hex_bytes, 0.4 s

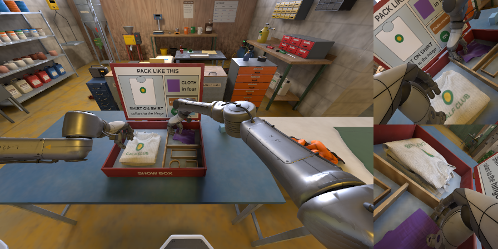R -71 613 590, 10 99 0, -99 10 1, 25, tips 15 28 134, 25 73 135, 6 67 132, -12 72 132. L -281 455 379, -1 100 0, -17 0 -98, 35, tips 14 -25 134, 24 -76 135, 6 -77 136, -12 -77 131. Base. Head 0 42. Camera 649, 0 67 74, 100 0 0

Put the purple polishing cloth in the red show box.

80181B77577B7F980AAD080080080080080080080583A809800800800800800800800800800A89800800800800800800800800800800800800800800800800800
